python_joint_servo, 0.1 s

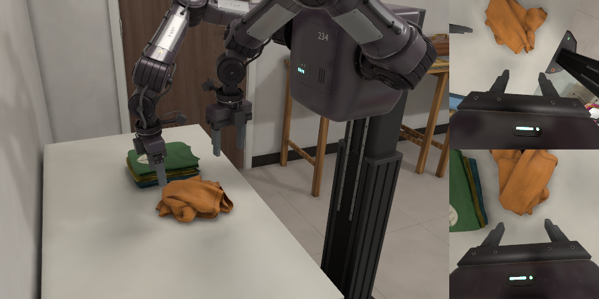R joints 105 17 -127 80 -63 24 -26, 527 -119 128, -11 0 -99, 2 100 0, 87. L joints 127 5 -119 115 -52 23 119, 361 -21 218, 0 0 -100, -98 -17 0, 63. Torso joints 755. Base. Camera 774 839 685, -38 -81 -44, -91 42 1
right.servo_j([1.825, 0.296, -2.215, 1.398, -1.092, 0.424, -0.459])
right.gripper.move(0.087)
left.servo_j([2.217, 0.079, -2.071, 2.004, -0.910, 0.409, 2.075])
left.gripper.move(0.063)
torso.move(0.755)
base.move(0.000, 0.000, 0.000)

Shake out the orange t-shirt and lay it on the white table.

right.servo_j([1.812, 0.294, -2.218, 1.391, -1.084, 0.418, -0.461])
left.servo_j([2.183, -0.008, -2.087, 1.963, -0.871, 0.381, 1.974])
left.gripper.move(0.061)
